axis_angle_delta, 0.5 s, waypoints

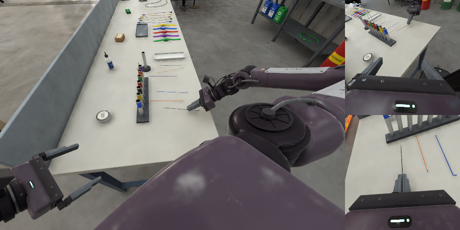R 344 -412 37, 50 57 -66, 67 -73 -12, 1. L 358 44 168, 12 -82 -56, -97 1 -23, 110. Camera 105 -53 549, 42 -42 -80, -71 -71 0

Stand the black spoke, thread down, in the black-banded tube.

right position: 0.9 1.9 4.8; rotation: 0.77 0.40 -0.50 33.4; gripper: 0.0
left position: 0.0 0.0 0.0; rotation: -0.62 -0.77 0.16 0.1
